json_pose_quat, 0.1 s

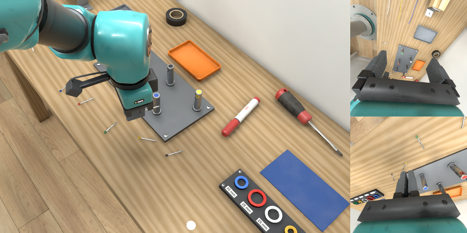R 611 1 91, 0 0 -100, 26 97 0, 4. L 674 358 296, 0 1 -100, 99 17 0, 94. Camera 408 -373 645, 38 45 -81, 79 -61 2
{"right": {"position": [0.611, 0.001, 0.091], "rotation": [0.002, 0.131, 0.991, 0.001], "gripper": 0.004}, "left": {"position": [0.674, 0.358, 0.296], "rotation": [0.003, -0.646, -0.763, -0.002], "gripper": 0.094}}

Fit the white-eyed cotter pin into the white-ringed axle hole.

{"right": {"position": [0.631, 0.045, 0.094], "rotation": [0.002, 0.048, 0.999, 0.001], "gripper": 0.000}}
